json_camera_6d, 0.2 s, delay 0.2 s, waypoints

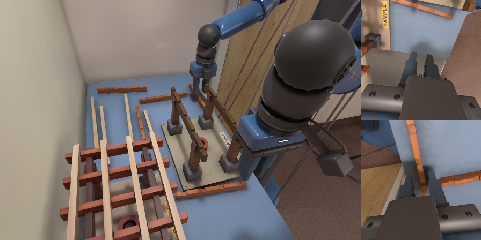R 80 -125 861, -8 73 67, -94 16 -28, 29. L 131 92 385, -7 73 68, 96 -14 26, 18. Base. Camera 1299, 8 -73 -68
{"right": {"position": [0.080, -0.125, 0.861], "rotation": [0.319, 0.659, -0.682, -0.945, 0.162, -0.285], "gripper": 0.029}, "left": {"position": [0.131, 0.092, 0.385], "rotation": [-0.282, -0.667, 0.690, 0.957, -0.139, 0.256], "gripper": 0.018}, "base": [0.000, 0.000, 0.000]}

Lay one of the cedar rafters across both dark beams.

{"right": {"position": [0.078, -0.103, 0.882], "rotation": [0.314, 0.660, -0.682, -0.946, 0.159, -0.282], "gripper": 0.000}, "left": {"position": [0.131, 0.092, 0.385], "rotation": [-0.282, -0.667, 0.690, 0.957, -0.140, 0.256], "gripper": 0.018}, "base": [0.000, 0.000, 0.000]}
